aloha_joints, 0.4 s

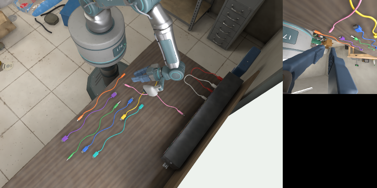R joints 11 51 99 150 -83 -7, 392 -198 108, -77 -35 -53, 32 -94 14, 17. Torso joints 258. Base. Camera 658 -610 1067, -18 34 -92, 87 50 1
[0.199, 0.888, 1.734, 2.621, -1.444, -0.123, 0.19, 0.258, 0.000, 0.000, 0.000]

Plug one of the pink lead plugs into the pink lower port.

[0.353, 0.914, 1.676, 2.789, -1.506, -0.048, 0.19, 0.258, 0.000, 0.000, 0.000]
